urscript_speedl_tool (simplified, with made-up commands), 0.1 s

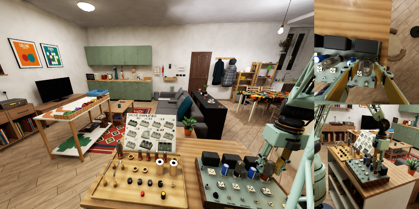R 583 514 434, 0 100 0, 98 0 -18, 61. Base. Head -17 20. Camera 1545, 0 34 94, 100 0 0

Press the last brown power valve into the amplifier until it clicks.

speedl(in_tool([0.000, 0.000, -0.060, 0.00, 0.00, 0.00]), a=5)
rq_move(166)
set_base([0.000, 0.000, 0.00])
set_head([0.00, 0.00])
